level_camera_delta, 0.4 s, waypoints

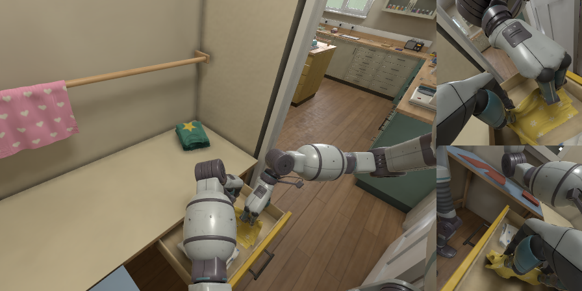R 216 719 479, 0 100 -1, -69 -1 -72, 0, tips 20 47 153, 29 65 155, 5 63 154. L 129 717 558, 0 100 0, -69 0 -72, 0, tips 22 -44 154, 31 -64 155, 4 -63 155. Base. Camera 1526, 7 61 79, 99 -12 0

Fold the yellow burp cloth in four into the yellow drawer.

R521516522500500500500t507538482i499474487m502489494 L521516522500500500500t505457480i497528486m503513493 B500500500
